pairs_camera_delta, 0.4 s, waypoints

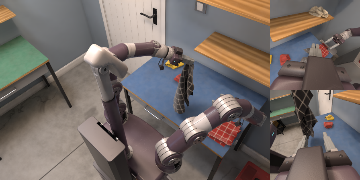R 454 53 1228, -53 -36 77, 81 -50 32, 55. L 295 -151 1187, 92 25 30, 1 77 -64, 2. Base. Camera 2066, -9 -64 -76

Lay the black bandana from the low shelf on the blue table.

R: position x=-3 y=-5 z=-10 rotation rx=-0.6 ry=-3.7 rz=-4.3 grip=+11 | L: position x=+4 y=+4 z=-4 rotation rx=+0.5 ry=+3.5 rz=+6.5 grip=-2 | base forward=+0 left=+0 turn_left=+0.0
